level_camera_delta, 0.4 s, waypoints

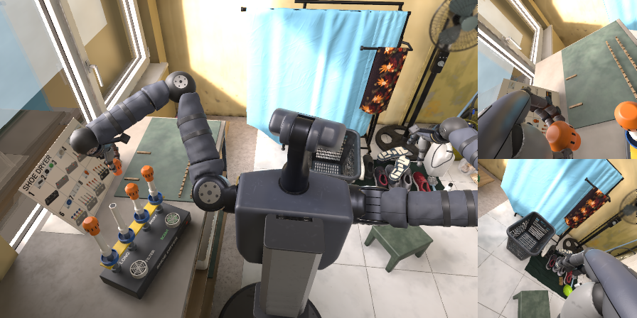R 635 813 864, 0 100 0, 12 0 99, 96, tips 15 -12 123, 21 106 124, 4 106 125, -13 107 122, -28 104 102. L -436 772 777, 2 100 0, 21 0 -98, 34, tips 15 -23 124, 24 -72 125, 6 -72 125, -10 -42 56, -22 -42 51. Base. Camera 1113, -1 70 72, 100 1 0

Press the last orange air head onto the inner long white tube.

R500501502500500500500 L501500502500500500485t502480495i499509498m500511497r500500500l500500500 B470500500
